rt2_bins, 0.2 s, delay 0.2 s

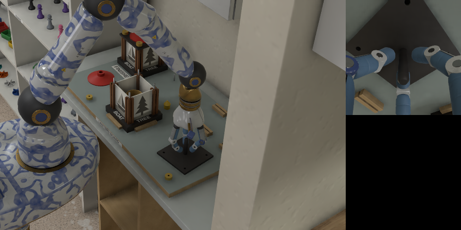R 428 -165 58, 0 0 -100, -45 89 0, 24, tips 0 -20 147, 18 10 147, -17 9 147. Base. Camera -397 -1144 1173, 49 62 -62, 81 -58 5

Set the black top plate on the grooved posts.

0 128 128 128 128 128 128 224 128 131 128 125 126 128 131 127 128 128 128 128
